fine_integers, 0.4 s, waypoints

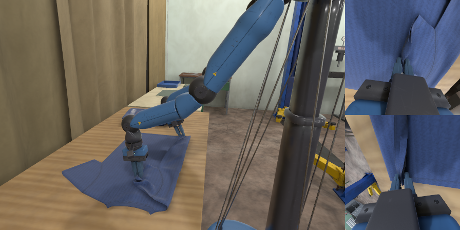R 437 -300 28, -44 -2 -90, 90 5 -44, 14. L 521 189 26, -12 -1 -99, -99 -7 12, 9. Base. Camera 196 946 535, 23 -93 -29, -97 -24 2
43743,-30035,2758,-19101,-20257,4615,1394,52121,18870,2644,22279,-20832,-1313,945,0,0,0

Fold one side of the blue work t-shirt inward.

44131,-29938,2558,-20193,-21405,2861,2594,52751,18821,2444,22562,-21101,-790,2648,14,8,0
